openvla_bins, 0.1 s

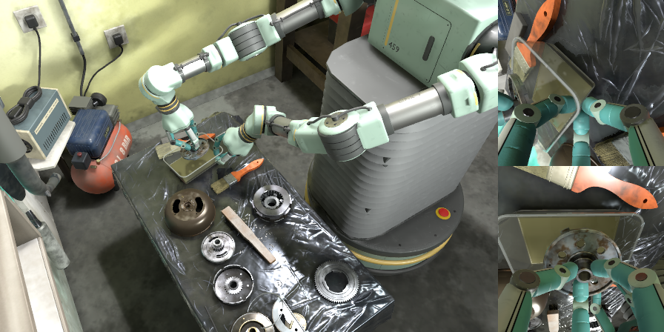R -176 -65 1268, 30 66 68, 93 -37 -5, 14, tips 0 -12 146, 16 11 147, -11 6 147. L -92 -31 1300, -56 40 72, 81 11 57, 5, tips 0 10 146, 11 -6 146, -8 -4 145. Camera 1454, -3 -63 -78

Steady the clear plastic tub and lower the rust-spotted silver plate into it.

129 131 133 129 129 128 0 128 128 128 128 128 128 128 128 128 128 128 128 128 128 128 2 128 128 128 128 128 128 128 128 128
